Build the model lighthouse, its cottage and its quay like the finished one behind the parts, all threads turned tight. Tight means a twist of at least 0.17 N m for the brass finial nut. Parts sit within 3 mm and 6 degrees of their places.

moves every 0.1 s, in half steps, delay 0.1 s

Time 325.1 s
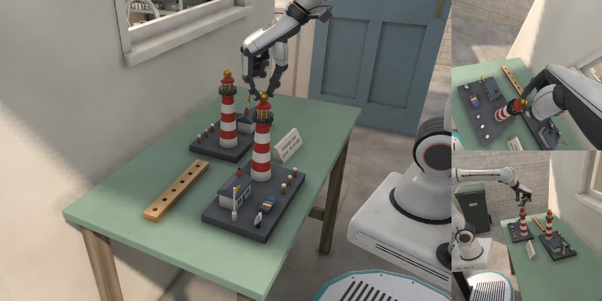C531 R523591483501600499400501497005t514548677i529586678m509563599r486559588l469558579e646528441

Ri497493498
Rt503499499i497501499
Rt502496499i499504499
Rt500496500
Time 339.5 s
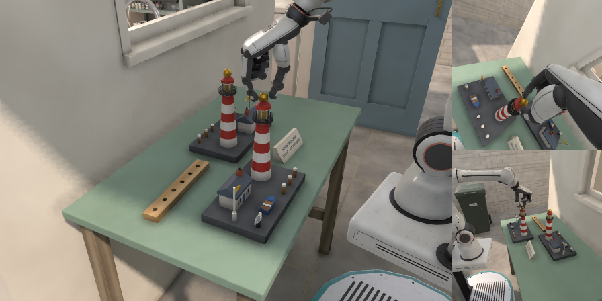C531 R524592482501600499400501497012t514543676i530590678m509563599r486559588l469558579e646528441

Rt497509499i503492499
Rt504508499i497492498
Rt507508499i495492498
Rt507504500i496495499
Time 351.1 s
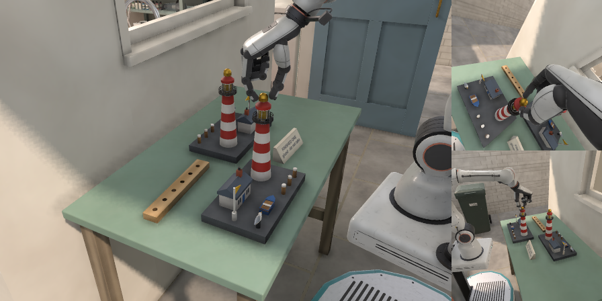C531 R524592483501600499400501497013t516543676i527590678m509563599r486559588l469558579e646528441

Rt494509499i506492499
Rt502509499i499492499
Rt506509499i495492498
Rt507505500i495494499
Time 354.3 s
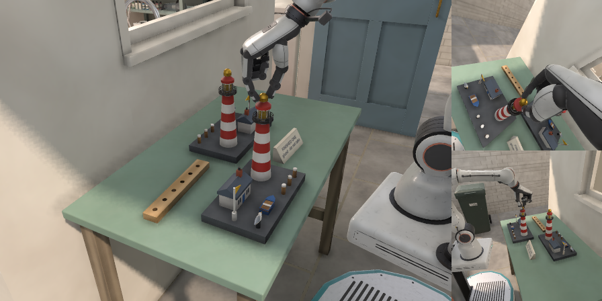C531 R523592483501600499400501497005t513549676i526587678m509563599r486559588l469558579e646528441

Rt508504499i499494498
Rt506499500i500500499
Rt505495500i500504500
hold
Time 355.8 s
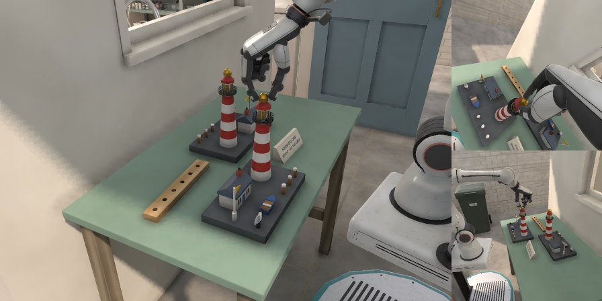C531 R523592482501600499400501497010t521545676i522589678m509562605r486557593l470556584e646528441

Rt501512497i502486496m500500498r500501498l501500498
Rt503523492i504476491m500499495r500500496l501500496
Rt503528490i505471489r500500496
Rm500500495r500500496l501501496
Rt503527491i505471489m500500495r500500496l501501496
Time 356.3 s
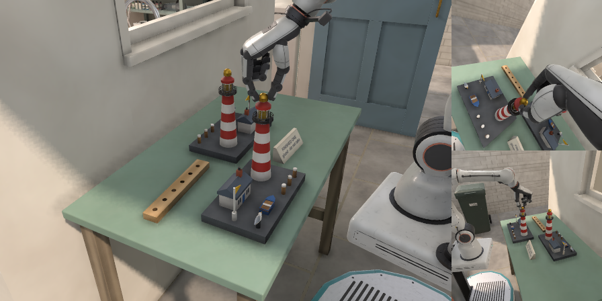C531 R523593483501600499400501498006t521547676i522586678m509561601r486557590l470556581e646528441

Rr500501496
Rm500500496r500501496l500501497
Rm500500496r500501496l500501497
hold
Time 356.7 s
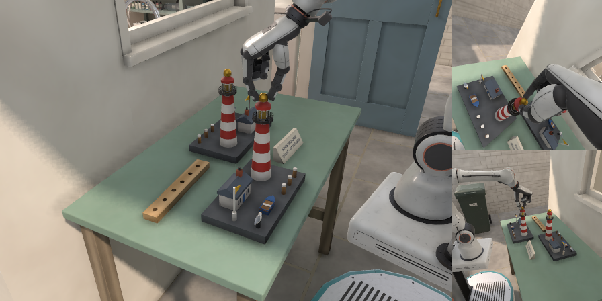C531 R523593483501600499400501498006t521547676i522586678m509562595r486557585l470558577e646528441

Rm500500496r499501496l500501497
hold
Rm500501497r499502498l500501498
hold
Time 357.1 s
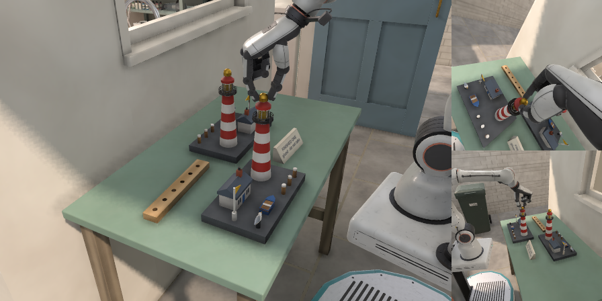C531 R523593483501600499400501498006t521547676i522586678m509562591r486559580l469559573e646528441

Rm500502498r500502499
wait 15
R503498500500504500500
R503498500500508500500
R503498500500508500500
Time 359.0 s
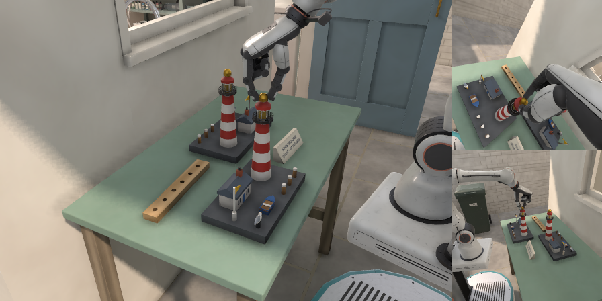C531 R523593483502600499400502499007t521547676i522586678m509564589r486560580l469559573e647529441

R503498500500508500500
R503498500500508500500
R503498500501506502500
R501498502501506502500
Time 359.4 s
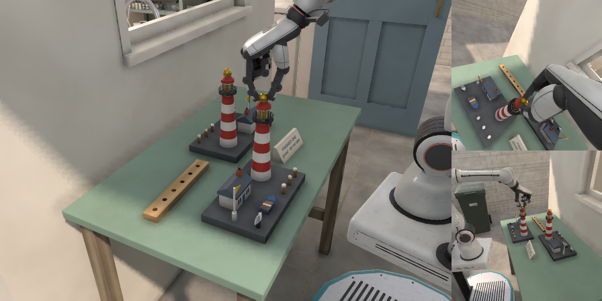C531 R523593482502600498400502505007t520547676i522586678m509564589r486560580l469559573e648529441

R501498502500508500500
R501498502500508500500
hold
R504498502500504500500t506528490r500501499
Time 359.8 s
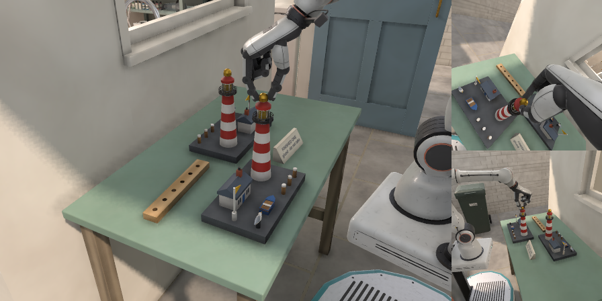C531 R523593482501600498401502510007t519547676i523586678m509564589r486560580l469559573e649529440

hold
R501500502500498500500
hold
hold
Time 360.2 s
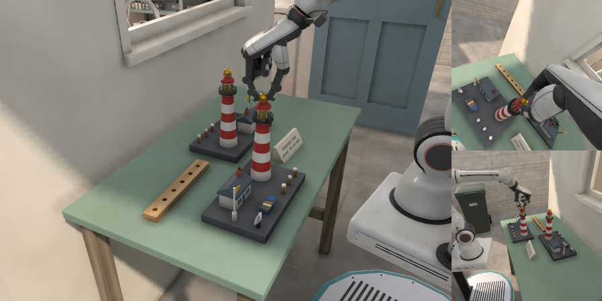C531 R523593482502600498401502511007t519547676i523586678m509564589r486561579l469559573e649529440

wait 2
Rt504517495i502483494
Rt501503499i501497499
Rt500499500i500501500
Rt500499500i500501500
Rt500498500i499501500
Rt500498500i499502500
Rt501492500i499508500m500498504r500499502l501498503
Rt501492500i499510499m500499506r500499505l501496504
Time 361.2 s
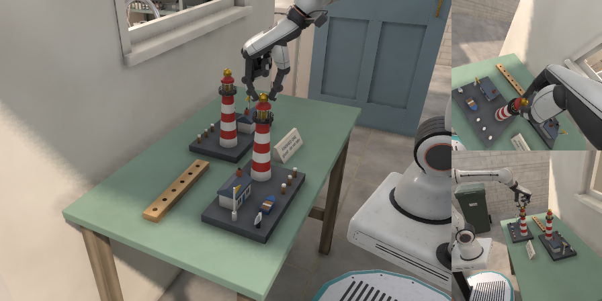C531 R523593482502600498401502510012t519543676i522590678m509564589r486561579l469559573e649529441

Rt502494501i500506500m500498511r500495507l501497508
Ri500502500m500500507r500498508l500500505
Rt501499500l500500504
Rm499500503r500501505l501500502
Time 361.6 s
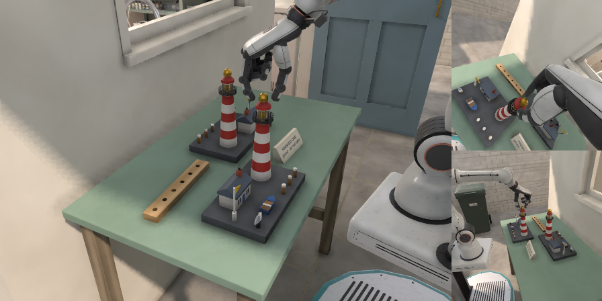C531 R523593482502600498401502511023t521536677i522598678m509562599r486557588l469556580e649529441

Rm499500503r500500503l501500502
Rm500500503r500500503l501500503
Rm500500503r500500502
Rm500500503
Rm500500503l500500501
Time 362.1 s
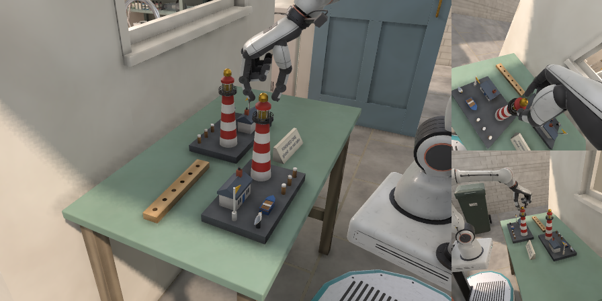C531 R523593482502600498401502511023t521536676i522598678m509562603r486557593l470556584e649529441

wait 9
R500498500500498500500
R500498500500496500500
R501498502500494500500
R503500500500494500500
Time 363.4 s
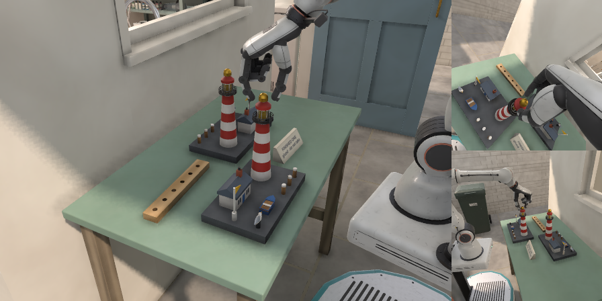C531 R523593482502600499400502509023t521536676i522598678m509562605r486557593l470556584e648529441

R503500500498494501500
R501498502498494501500
R501498502500494500500
R500500500500494500500
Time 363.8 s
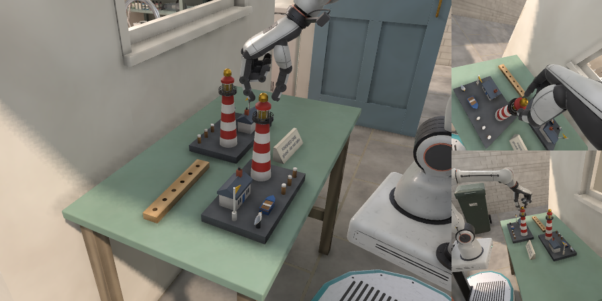C531 R523593482501600498400501504023t521536676i522598678m509562605r486557593l470556584e648529440

R500500500500494500500
R501498502500494500500
R501498502500496500500
R501500502500496500500
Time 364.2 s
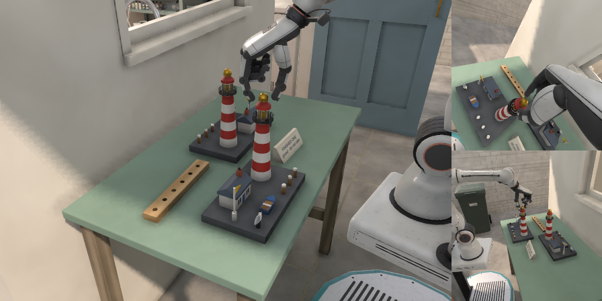C531 R523592482501600499400501500023t521536676i522598678m509562605r486557593l470556584e647529441

hold
hold
hold
R503498500498474501500t500495500i499504500
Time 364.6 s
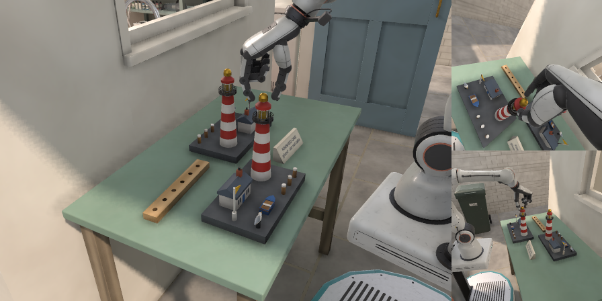C531 R523593482502600499400502498023t521536676i522598678m509562605r486557593l470556584e646528441

R503498500498450501500
R500500503497440500500
R498500501497436500500i500501500
R500500500497434500500
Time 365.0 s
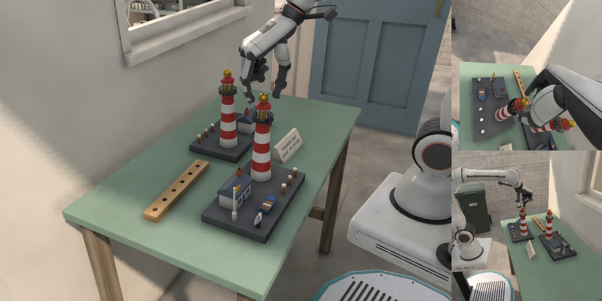C531 R523592482501600499407501463030t521531676i521602678m509562605r486557593l470556584e640527443

R501500502497436500500
R501500502496436498500
R501500502496436498500
R500500500496434498500
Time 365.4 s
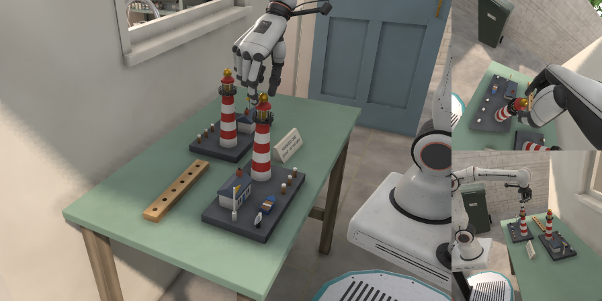C531 R523592483501600499436500424030t521531676i521602678m509562605r486557593l470556585e626526452

R500500500496436498500
R500500500497458497500
hold
hold
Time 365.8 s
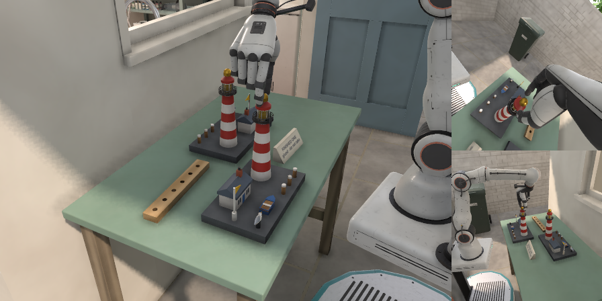C531 R523593483502600498468499405030t521531676i521602678m509562605r486557593l470556585e614528460

R504498499499500498500
hold
hold
hold
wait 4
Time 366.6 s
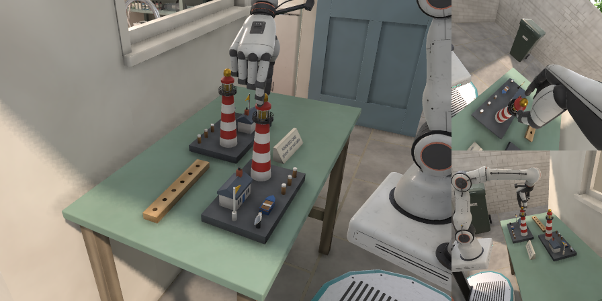C531 R523593482503600498468499405030t521531676i521602678m509562605r486557593l470556585e613528460

hold
R503502500503500503500t500505501i500494500
R504502499505500506500t500511500i500488500
R504500499t500512500i500487500
Rt500512500i501487500
Rt500510500i500493500
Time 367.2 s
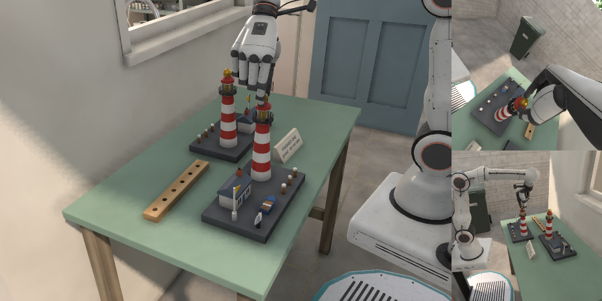C531 R523593482500600500468500405015t521540677i522591678m509562605r486557593l470556585e615528459

R503500500t500499500i500497499
Rt501504498i502491497m500500498r500500499l500500499
Rt502514494i503481493m500499495r500500496l501500496
Rt503524491i505473489
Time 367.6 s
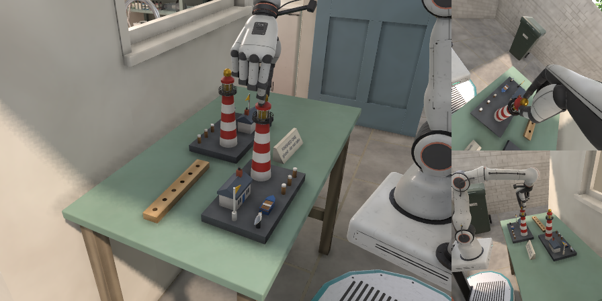C531 R523593482500600500468500405009t521544677i522587678m509562605r486557593l470556584e615528459

Ri504474490m500500495r499500496l501501496
Rt502524492i505473490m500500495r499500496l501501496
Rr500500496
Rm500500496r500501496l500501497
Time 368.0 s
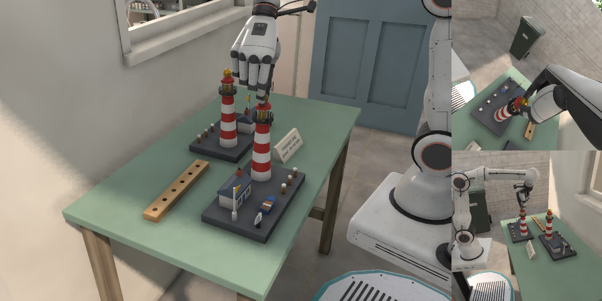C531 R523593482500600500468500405006t522546675i522585678m509562599r486557588l470557579e615528459

Rm500500496r500501496l500501497
hold
R504496502501508502500m500500496r500501496l500501497
R504498502501518502500
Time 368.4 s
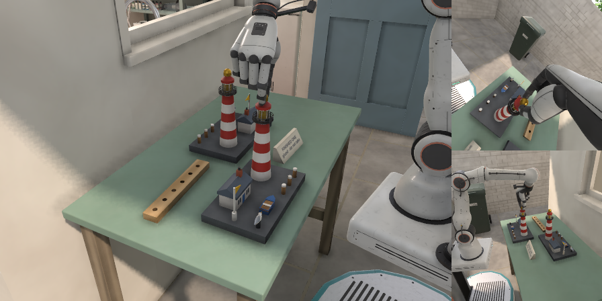C531 R523593482500600500468500405006t521546675i524585678m509562594r486558583l469558575e615528459

R504498502500524500500m500501497r499502498l500501498
R504496502500524500500
R504496502501522502500t505524492i503474490m500502498r499502499
R504496502501522502500
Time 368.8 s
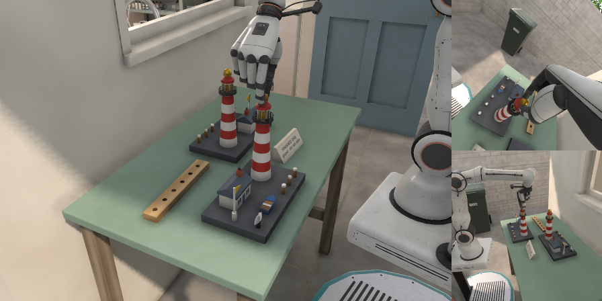C531 R523593482500600500454500411006t519546675i524585678m509563590r486560580l469559573e619527457

R504496502501524502500
R503496503501524502500
R503496503501524502500t509524492r500501499
R503496503501524502500
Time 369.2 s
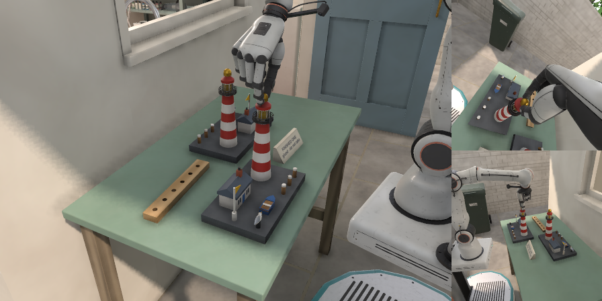C531 R523593482500600500440500420007t517546675i524585678m509564589r485560580l469559573e624527454

R503496503501524502500
R503496503503526500500
R503496503503526500500
R504496502501524502500t510524492
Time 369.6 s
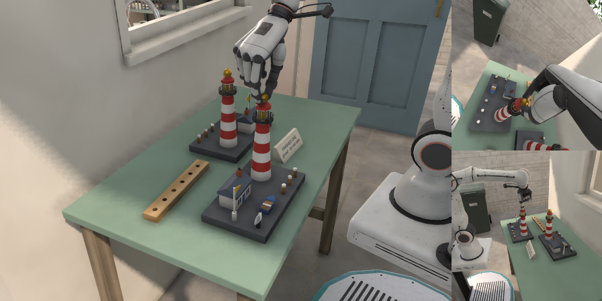C531 R523593482500600500426500432007t518546675i524585678m509564589r486561580l469559572e629526450

R504496502501524502500
R504496502501526502500
R504496502501524502500t511524492
R504496502501524502500
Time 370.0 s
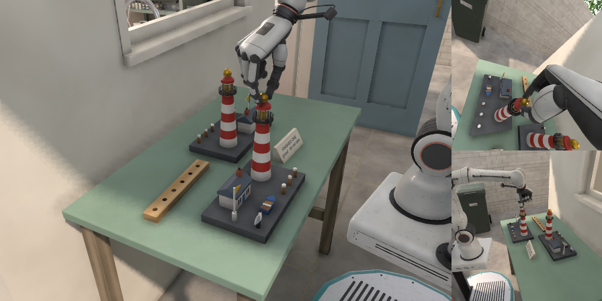C531 R523593482500600500416500446007t518546675i524585678m509564589r486561580l469559572e634527447

R504496502503526500500
R504496502503524500500
R504496502500518500500t513524492i503475491
R504496502500512500500
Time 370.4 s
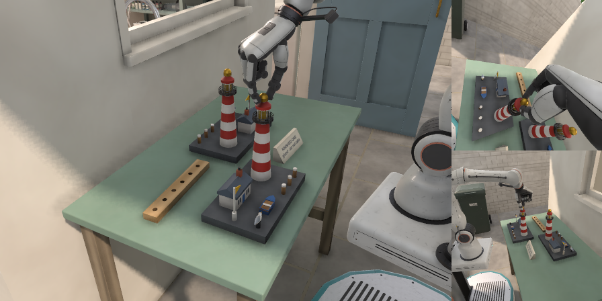C531 R523593482500600500408500461007t518546675i524585678m509564589r486561580l469559572e638527444

R504496502501510502500
R504496502503510500500
R503496500502510499500
R503498500500510500500
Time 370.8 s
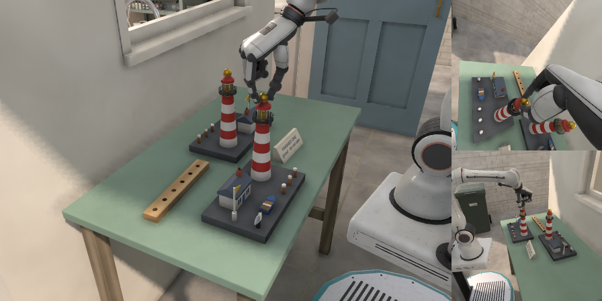C531 R523593482500600500405500468007t520546675i524585678m509564589r486561580l469559572e640527443

R504498502501510502500
R503498503501510502500
R501496504500508500500
R503496503502508499500
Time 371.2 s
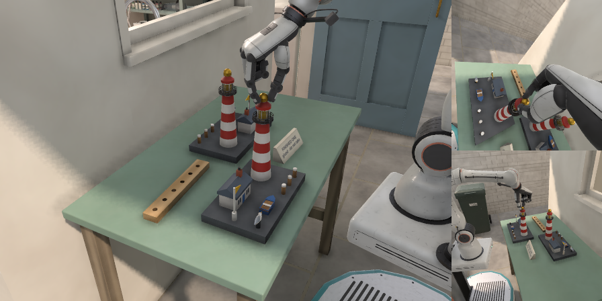C531 R523593482499600500404499474006t526547676i524585678m509564589r486561580l469559572e642528442

R503498503502510499500
R501496504500510500500t504523492
R502496506501516502500t499520493i503475490
R501500502500500500500
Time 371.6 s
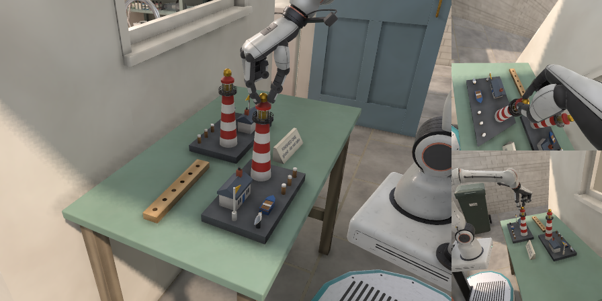C531 R523593481500600500402500479004t531549675i524584678m509564589r486561580l469559572e643528442

R503498503t496519493
hold
hold
Rt495517494
hold
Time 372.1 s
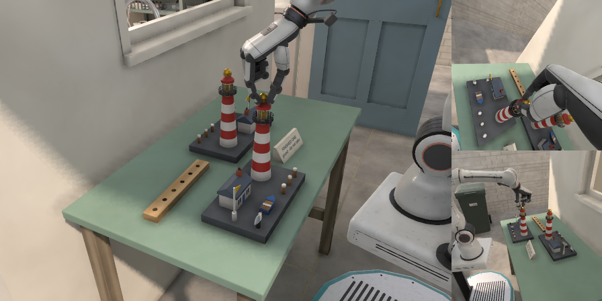C531 R523593481500600499402500479001t531551675i524582677m509564589r486561580l469559572e644528442

R501500502500500500500
hold
Rt495518494
R502498506t495519494i503476491
hold
Rt498510497i502487496
Rt501500500i501500500
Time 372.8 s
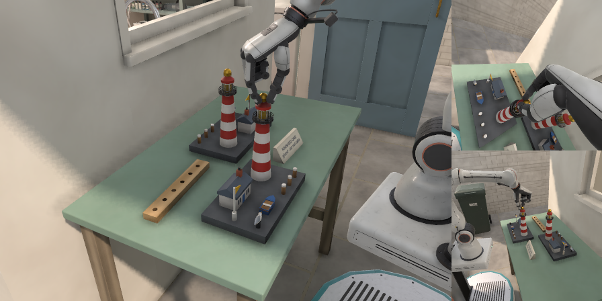C531 R523593480500600499402500479001t528551675i523581677m510564589r486561580l469559572e644528441

R501500507t501499500i501501500
Rt500498499i500501499
Rt499498499i500501499
Rt499498499i500502499
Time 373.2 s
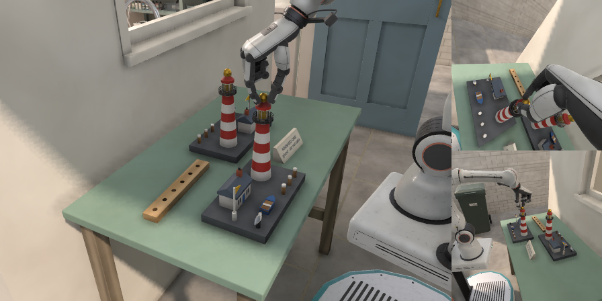C531 R523593481500600499402500479005t530548675i524584677m510564589r486561580l469559572e644528442

Rt496490501i499510500m500498506r500497504l501498503
Rt493481502i498519501m500499506r501496505l501496505
Rt492483502i497516501m500497511r500499507l499499506
Rt495492501i498507501m499499510r501499505l500499504
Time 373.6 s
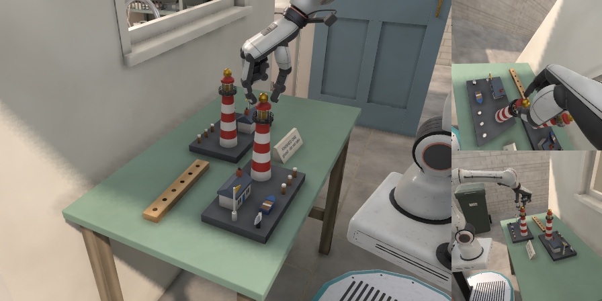C531 R523593481500600499402500479025t525534676i522599678m509563594r486558584l469556576e644528442

Rm499500508r500500503
Ri500499500m500500503r500500503l501500502
R501498502500486500500t500501500m500501503r499500503l501500502
R501498504500458500500l501500502
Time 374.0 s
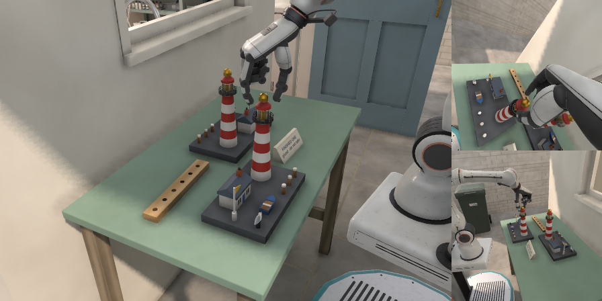C531 R523593481500600499402500478030t521530677i521602678m509561603r486558589l469556580e644528442

R500498506500440500500r500500503l501500502
R501500504498434501500r500500503l500500503
R501500502497442500500
R501500502497470500500r500499502
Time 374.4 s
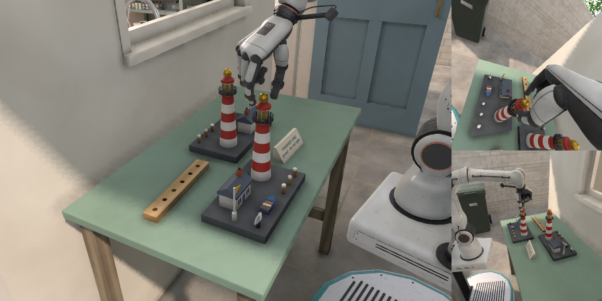C531 R523593482499600500421499439030t522531677i521602678m509562605r486558593l469556583e634527447

Rl501500501
hold
R501498502
hold
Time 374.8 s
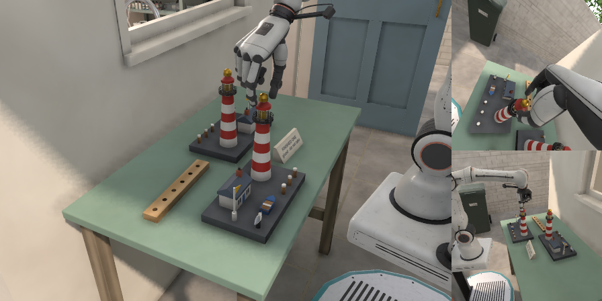C531 R523593482499600499426499433030t522531677i521602678m509562605r486557594l470556585e629526450

hold
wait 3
R503498503502500499500t500505500i500494500
R504498505503500500500t500511500i500488500
R503498503t499512500i500487500
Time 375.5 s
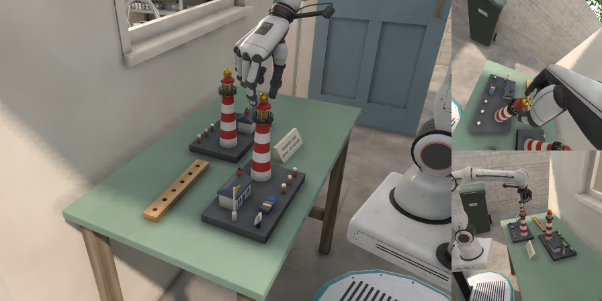C531 R523593482500600500425500433026t522533677i521600678m509562605r486557594l470556585e629526450

Rt500511500i501487500
Rt500510500
Rt500509500i500497500
Rt500506497i501490496m500500498r500501498l500500499
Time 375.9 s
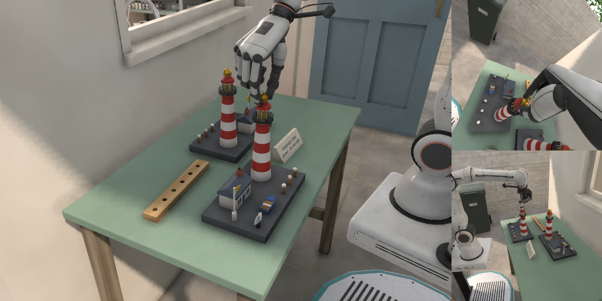C531 R523593482500600500425500433008t521545677i522588679m509562605r486557594l470556585e630526450

Rt501515494i503480493m500499495r500500496l500500496
Rt503523491i505472490r500500496l501500496
Rm500500495r500500496l501501496
Rt502525492i504473490m500500495r500500496l501501496
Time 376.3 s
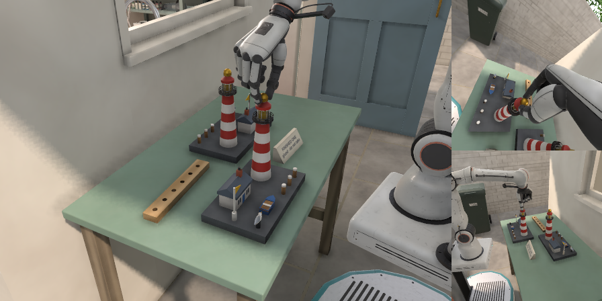C531 R523593482500600500425500433006t522546676i522586678m509562601r486557590l470556581e630526450

Ri504473490r500500496
Rt502525491m500500496r500501496l500501497
Rm500500496r500501496l500501497
hold
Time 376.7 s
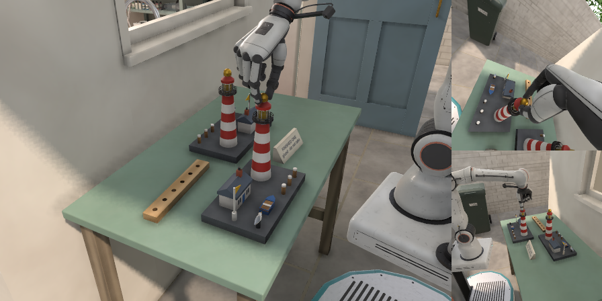C531 R523593482499600500425500433006t522546676i522585678m509562596r486557585l470558577e630526450

R504498502502504499500m500500496r499501496l500501497
R503498500502508499500
R503498500500512500500m500501496r499502498l500501498
R504498502500512500500
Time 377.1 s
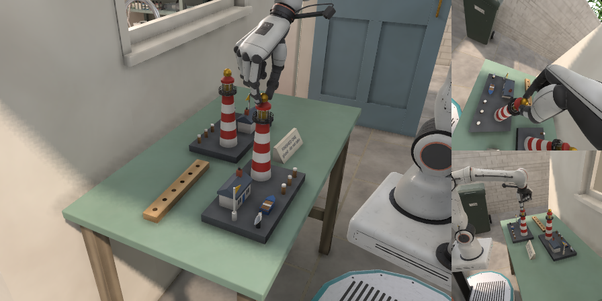C531 R523593482500600500423500437006t521546676i522585678m509562591r486558581l469559573e630526449

R504498502500512500500m500501498r500502499
R501498502500512500500
R503498503503512500500
R503498503503510500500
